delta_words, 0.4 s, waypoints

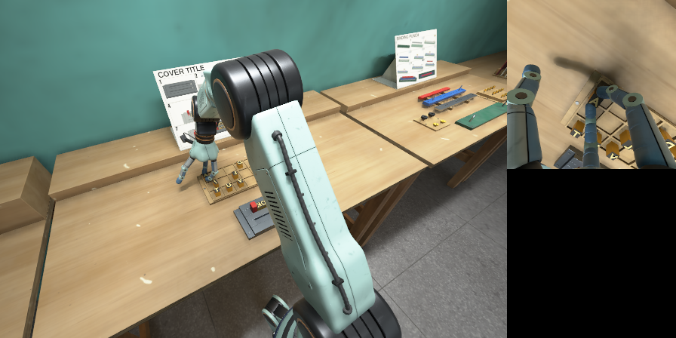R -179 540 534, -17 98 -9, 84 19 50, 67, tips 0 -87 145, 16 8 147, -16 8 147. Base. Camera 577, 0 69 72, 100 0 0

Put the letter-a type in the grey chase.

R right 4 up 13 near 2 tipaway 0 close 14t500500500i490500496m510500496
